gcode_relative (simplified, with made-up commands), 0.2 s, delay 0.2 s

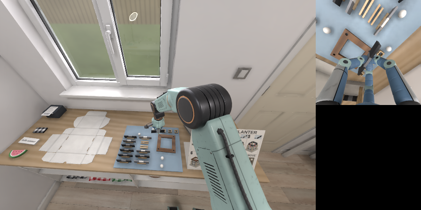R 489 241 122, 1 1 -100, 99 13 1, 0, tips 0 -10 146, 4 5 145, -5 5 144. Base. Camera 54 215 790, 73 5 -69, 6 -100 0

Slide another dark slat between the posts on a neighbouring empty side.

G91 G1 X16.2 Y-40.3 Z12.3 A-0.1 B0.0 C2.7 S49.2
